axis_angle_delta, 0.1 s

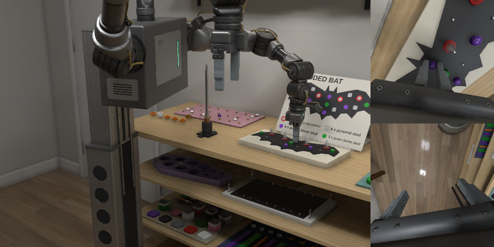R 476 -416 450, 0 0 -100, 0 100 0, 110. L 522 399 43, 0 0 -100, 1 -100 0, 17. Base. Camera 804 -1465 679, -37 88 -29, 92 38 -2

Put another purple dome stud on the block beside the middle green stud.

right position: 0.0 0.0 0.0
left position: 0.0 0.0 -0.2; gripper: 0.0
base: 0.0 0.0 0.0
